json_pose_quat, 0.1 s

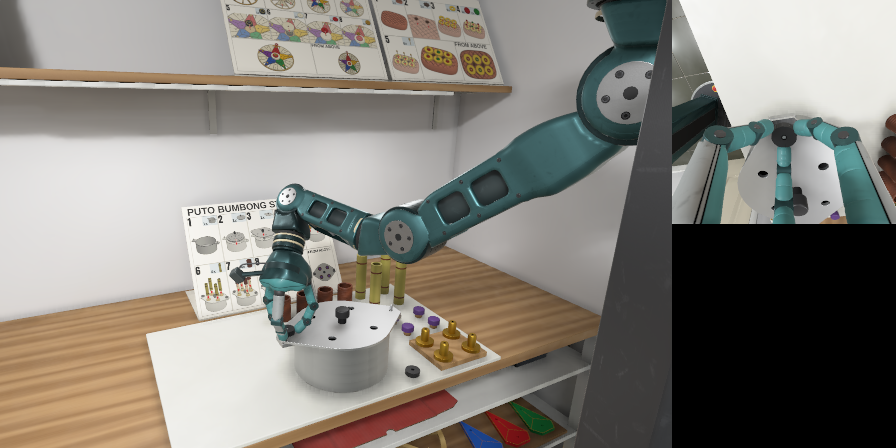R 373 407 127, 0 0 -100, 97 -25 0, 28, tips 0 -23 152, 19 11 152, -19 11 152. Base. Camera -419 351 573, 96 -4 -28, -4 -100 2
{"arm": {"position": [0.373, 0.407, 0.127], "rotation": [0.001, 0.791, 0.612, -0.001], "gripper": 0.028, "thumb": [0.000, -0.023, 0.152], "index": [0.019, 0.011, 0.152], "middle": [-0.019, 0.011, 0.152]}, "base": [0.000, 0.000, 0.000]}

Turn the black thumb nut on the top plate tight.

{"arm": {"position": [0.373, 0.406, 0.127], "rotation": [0.002, 0.876, 0.482, 0.000], "gripper": 0.008, "thumb": [0.000, -0.007, 0.145], "index": [-0.002, -0.001, 0.140], "middle": [0.002, -0.001, 0.140]}}
